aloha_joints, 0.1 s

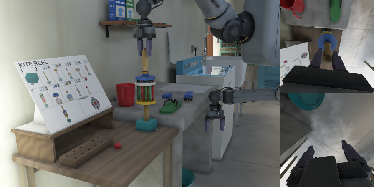R joints 9 -7 -40 76 -2 -87 42, 389 51 598, 0 0 -100, 0 -100 0, 94. L joints 18 136 -21 121 -68 37 -118, 290 517 1076, 0 0 -100, -78 -63 0, 35. Torso joints 337. Base. Camera -897 925 1147, 93 -30 -21, -31 -95 -3
[0.322, 2.365, -0.360, 2.115, -1.184, 0.653, -2.066, 0.37, 0.157, -0.129, -0.694, 1.323, -0.031, -1.526, 0.735, 1.00, 0.337, 0.000, 0.000, 0.000]

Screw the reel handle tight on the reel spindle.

[0.336, 2.327, -0.338, 2.109, -1.239, 0.637, -1.641, 0.37, 0.158, -0.129, -0.694, 1.323, -0.031, -1.526, 0.734, 1.00, 0.337, 0.000, 0.000, 0.000]
